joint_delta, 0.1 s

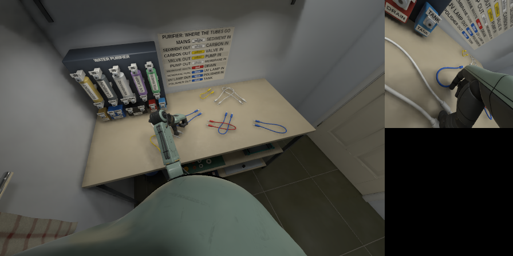R joints -30 20 98 -36 -97 30, 614 169 14, -7 -25 -97, 96 -28 0, 42, tips 20 14 142, 20 98 144, 8 52 90, -14 48 80. Torso joints 572. Base. Head 9 54. Camera 102 11 744, 59 9 -80, 15 -99 0

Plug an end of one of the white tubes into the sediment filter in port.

R501500499503500497499t500502498i500499497m500500501r500500501 B500500500
